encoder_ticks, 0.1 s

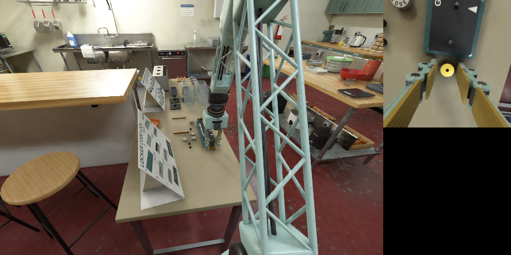R joints 28 34 121 1 24 -6, 594 -300 26, 0 0 -100, -38 -92 0, 39. Torso joints 34. Base. Head -31 36. Camera 55 165 680, 69 -41 -59, -51 -86 0
2368,2438,3427,2054,2327,1978,39,34,0,0,2048,1697,2458

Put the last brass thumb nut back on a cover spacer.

2369,2439,3426,2054,2328,1978,0,34,0,0,2048,1697,2458
